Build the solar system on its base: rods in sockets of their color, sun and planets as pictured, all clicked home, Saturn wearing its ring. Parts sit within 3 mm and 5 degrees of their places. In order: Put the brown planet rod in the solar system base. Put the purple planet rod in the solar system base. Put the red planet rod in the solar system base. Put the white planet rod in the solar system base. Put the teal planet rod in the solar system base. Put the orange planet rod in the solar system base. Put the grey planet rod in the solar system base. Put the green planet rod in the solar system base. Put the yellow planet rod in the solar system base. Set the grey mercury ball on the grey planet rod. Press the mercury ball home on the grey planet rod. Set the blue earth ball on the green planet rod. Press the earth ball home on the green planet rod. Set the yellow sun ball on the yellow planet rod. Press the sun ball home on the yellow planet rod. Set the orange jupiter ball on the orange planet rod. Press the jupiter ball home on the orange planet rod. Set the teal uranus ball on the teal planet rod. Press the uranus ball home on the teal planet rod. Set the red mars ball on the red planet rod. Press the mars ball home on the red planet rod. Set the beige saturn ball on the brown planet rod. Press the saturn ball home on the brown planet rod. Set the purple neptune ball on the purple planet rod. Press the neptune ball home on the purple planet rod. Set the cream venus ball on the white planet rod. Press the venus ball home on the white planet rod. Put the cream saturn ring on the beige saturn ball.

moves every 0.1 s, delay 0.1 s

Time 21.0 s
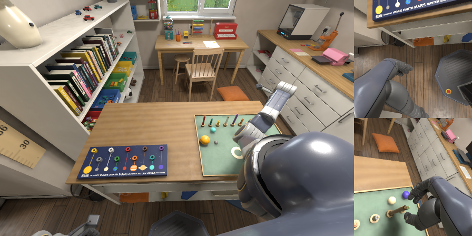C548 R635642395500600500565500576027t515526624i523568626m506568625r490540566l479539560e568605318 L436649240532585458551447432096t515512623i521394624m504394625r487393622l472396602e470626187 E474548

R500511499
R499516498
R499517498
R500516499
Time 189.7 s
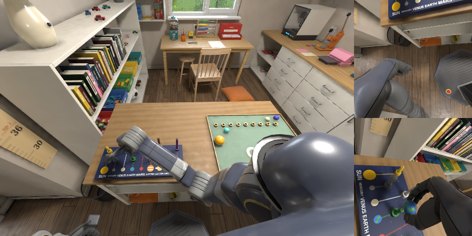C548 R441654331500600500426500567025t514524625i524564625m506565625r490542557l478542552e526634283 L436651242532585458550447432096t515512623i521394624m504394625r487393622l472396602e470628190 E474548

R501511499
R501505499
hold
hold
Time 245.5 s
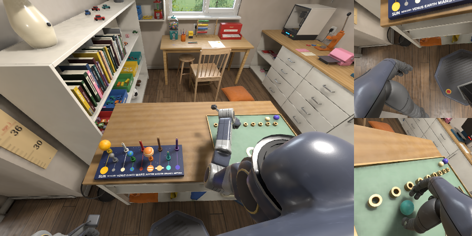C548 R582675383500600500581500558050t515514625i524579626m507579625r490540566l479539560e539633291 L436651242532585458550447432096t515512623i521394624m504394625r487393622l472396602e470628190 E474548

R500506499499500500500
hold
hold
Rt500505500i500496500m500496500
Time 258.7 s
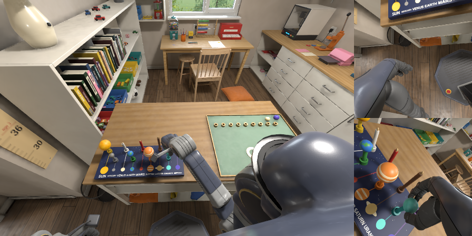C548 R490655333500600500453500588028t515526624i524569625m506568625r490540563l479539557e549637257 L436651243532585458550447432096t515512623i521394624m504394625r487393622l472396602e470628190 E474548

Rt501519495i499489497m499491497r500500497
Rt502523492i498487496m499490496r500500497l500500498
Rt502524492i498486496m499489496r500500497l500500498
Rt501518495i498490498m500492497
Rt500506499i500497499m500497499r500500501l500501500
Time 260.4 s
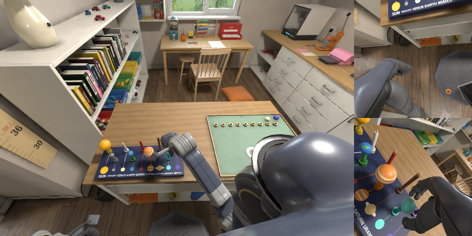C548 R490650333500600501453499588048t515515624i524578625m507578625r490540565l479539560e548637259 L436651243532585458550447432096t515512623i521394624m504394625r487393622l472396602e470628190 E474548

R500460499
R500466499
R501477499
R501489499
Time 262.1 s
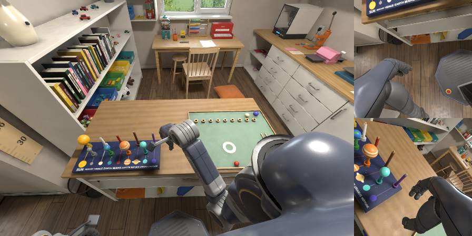C548 R494633330499600501452499588048t515515624i524578625m507578625r490540566l479539560e545635267 L440648239532585458551447432096t515512623i521394624m504394625r487393622l472396602e474626187 E474548

B481479499
B490490500
hold
R495500501
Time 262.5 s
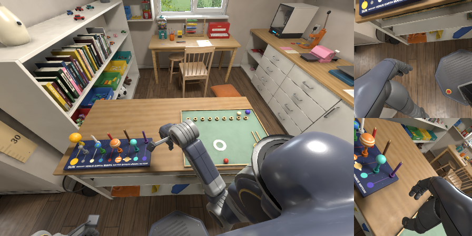C548 R486632333499600501452499588048t515515624i524578625m507578625r490540566l479539560e537635270 L433648242532585458551447432096t515512623i521394624m504394625r487393622l472396602e468626190 E474548

hold
hold
hold
hold
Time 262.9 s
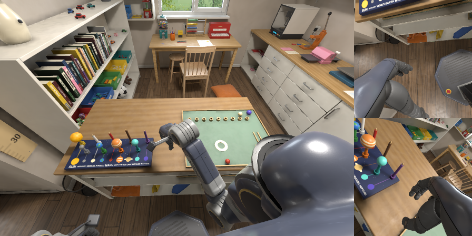C548 R486633327500600501455499589048t515515624i524578625m507578625r490540566l479539560e536635262 L430649238531585457549447431096t515512623i521394624m504394625r487393622l472396602e463626185 E474548

hold
hold
R500500499t500501500i499499500
R504501499500503500500t500505500i499498500m500498500
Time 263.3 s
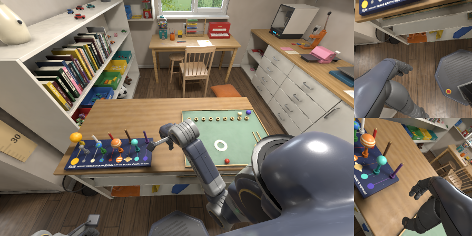C548 R487635331500600501454499589048t515515624i524578625m507578625r490540566l479539560e537638267 L431651241531585457549447431096t515512623i521394624m504394625r487393622l472396602e465628188 E474548

R510503499500506500500t501519497i499491499m499492498r500501498l500500498
R517507498500511500500t500505500i500497500m500498500r499500500l500500499
R524510498500515500500t501517496i499490498m500491498r500500499l500500498
R526510498500517500500t500492501i500502500m500502501r500500502l500500501
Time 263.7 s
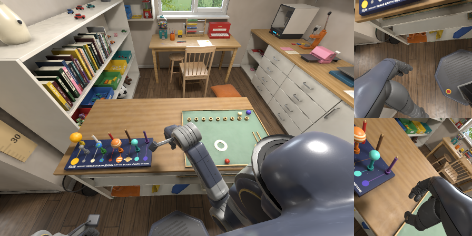C548 R494638330500600500469500595030t515527623i523572625m506573624r490540565l479539558e541638261 L432651241531585457549447431096t515512623i521394624m504394625r487393622l472396602e465628188 E474548

R526511498500517500500m500502501
R527511499500517500500
R527511499500518500500
R527512498500518500500
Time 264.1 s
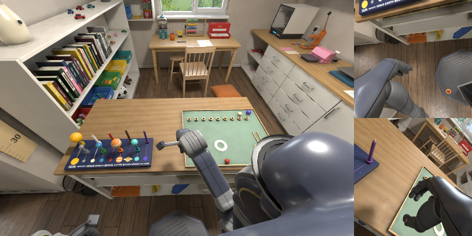C548 R505643330500600500495500600040t515520624i523574625m506575625r490540566l479539560e546636252 L432651241531585457549447431096t515512623i521394624m504394625r487393622l472396602e465628188 E474548

R526512498500517500500
R526511498500517499500
R527511499500518499500
R527512499500518500500
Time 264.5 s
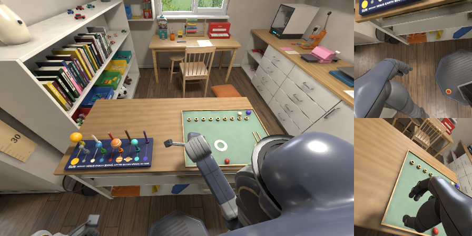C548 R517649329500600500523500597040t515519624i523574625m506575625r490540566l479539560e549635245 L432651241531585457549447431096t515512623i521394624m504394625r487393622l472396602e465628189 E474548

R526511498500517500500
R526511498500517500500
R526511498500518499500
R526511499500518499500
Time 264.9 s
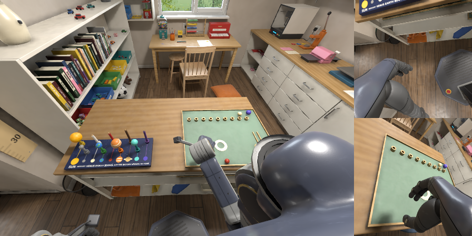C548 R529654329500600500548500588040t515519624i523574625m506575625r490540566l479539560e550633241 L432651241531585457549447431096t515512623i521394624m504394625r487393622l472396602e465628188 E474548

R527512499500517500500
R527512498500517500500
R526511498500517500500
R526511499500518500500
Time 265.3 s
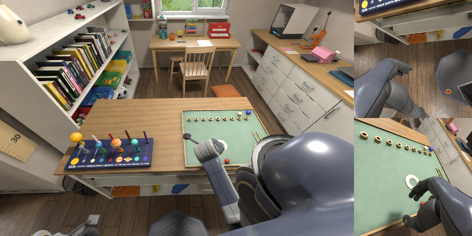C548 R541659328500600500570500572040t515519624i523574625m506575625r490540566l479539560e548633238 L432651241531585457549447431096t515512623i521394624m504394625r487393622l472396602e465628188 E474548

R526511499500518500500
R526511499500517500500
R527511499500517499500
R527511498500517499500
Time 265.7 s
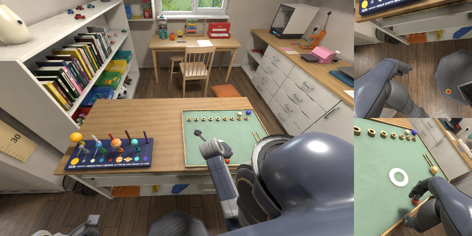C548 R553665328500600500587500550040t515519624i523574625m506575625r490540566l479539560e545633239 L432651241531585457549447431096t515512623i521394624m504394625r487393622l472396602e465628188 E474548

R526511498500518500500
R525511499500517500500
R524510499500516500500
R518507499500512500500
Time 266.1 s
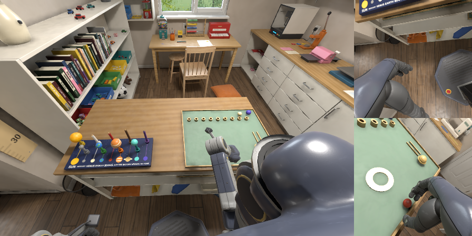C548 R564670327500600500597500525040t515519624i523574625m506575625r490540566l479539560e542635243 L432651241531585457549447431096t515512623i521394624m504394625r487393622l472396602e465628188 E474548

R511505499500507500500
R505502499500504500500
hold
hold
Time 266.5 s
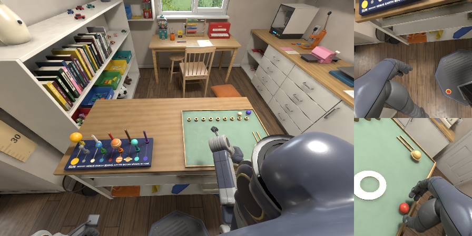C548 R567671327500600500598500518040t515519624i523574625m506575625r490540566l479539560e541635245 L431651241531585457549447431096t515512623i521394624m504394625r487393622l472396602e465628188 E474548

R500500499
hold
R501504500
R501509500500499499500
R500512499
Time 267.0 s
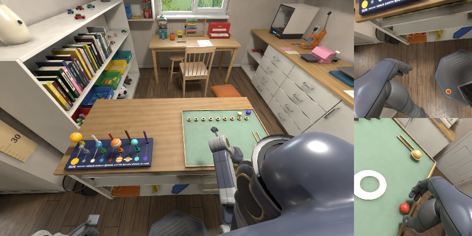C548 R568673327500600500598500519040t515519624i523574625m506575625r490540566l479539560e541635244 L432651241531585457549447431096t515512623i521394624m504394625r487393622l472396602e465628188 E474548

R500514499
R500513500
R500509500
R500505500
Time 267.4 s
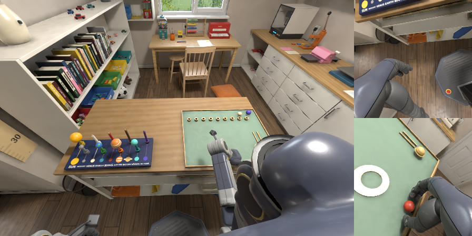C548 R567679327501600500598500519040t515519624i523574625m506575625r490540566l479539560e541635243 L432651241531585457549447431096t515512623i521394624m504394625r487393622l472396602e465628188 E474548

hold
hold
Rt500504500i500497500m500496500
Rt500505500i500496500m500495500
Rm500495500
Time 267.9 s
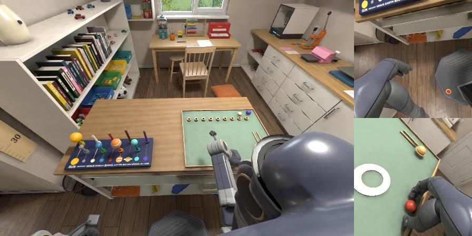C548 R567679327501600500598500519037t515521624i523573625m506573625r490540566l479539560e541635243 L432651241531585457549447431096t515512623i521394624m504394625r487393622l472396602e465628188 E474548

Rt500504500i500497500m500495500
Rt500503500i500497500m500495500
Rt500503500i500497500m500495500
Rt499503500i500497500m500495500
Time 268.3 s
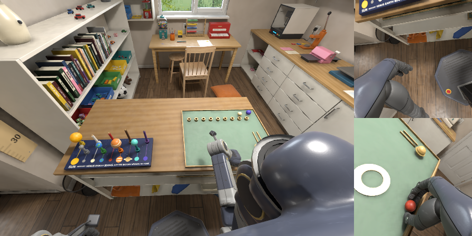C548 R567679327501600500598500519027t516526624i523568625m506567625r490540566l479539560e541635243 L432651241531585457549447431096t515512623i521394624m504394625r487393622l472396602e465628188 E474548

Rt499503500i500497500m500495500
Rt500504500i500497500m500495500
Rt500499500i500497501m500500499
Ri500496500m500501499
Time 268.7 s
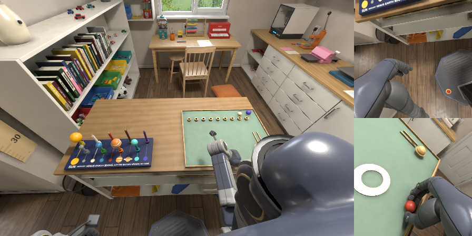C548 R567679327501600500598500519022t515527625i523565625m506563626r490540566l479539560e541635243 L432651241531585457549447431096t515512623i521394624m504394625r487393622l472396602e465628188 E474548

R500500499t500505499i500500499m500497499r500500499
Rt501509498i500500499m500495499r500500497l500500498
Rt501507499i500501500m500496500
R500498499i500499500m500497499r500500497l501500497
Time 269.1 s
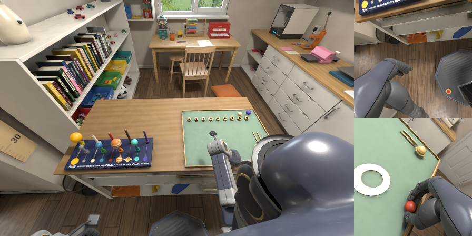C548 R567679327500600500598500519021t515528624i524565625m506563625r490540565l479539559e541635243 L432651241531585457549447431096t515512623i521394624m504394625r487393622l472396602e465628188 E474548

R500493499t500505499m500496499r500500497
R500487500i500498499l501501498
R500480500r500501498l500501498
R500476499
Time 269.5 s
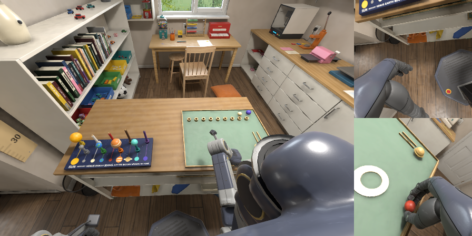C548 R567675327500600500598500519021t516528624i524565625m507563626r490540561l479540556e541635244 L432651241531585457549447431096t515512623i521394624m504394625r487393622l472396602e465628188 E474548

R500479500r499501498l500501498
R500484500
R501491499t499506499m499496498
hold
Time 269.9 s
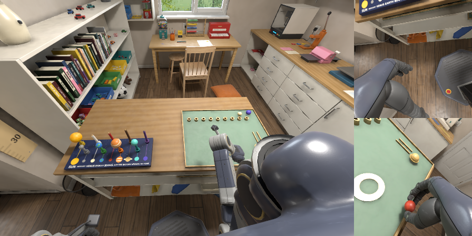C548 R567667327500600500598500519021t516528624i524565625m507563626r490541559l479541554e541635245 L432651241531585457549447431096t515512623i521394624m504394625r487393622l472396602e465628188 E474548

Rr500501499
hold
R499499500i499498500
R498492500t500507498m500496498l500500499
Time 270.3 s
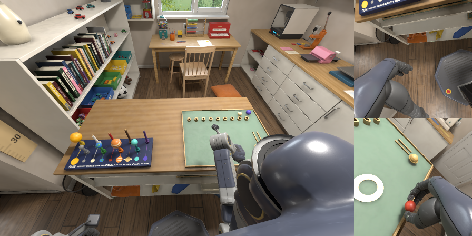C548 R568666327500600500598500519021t515528625i524565625m506562625r490542559l479541553e541636246 L432651241531585457549447431096t515512623i521394624m504394625r487393622l472396602e465628188 E474548

R494485500500498500500r500500499
R481482503500492500500
R467483505500487500500
R458487506500484500500
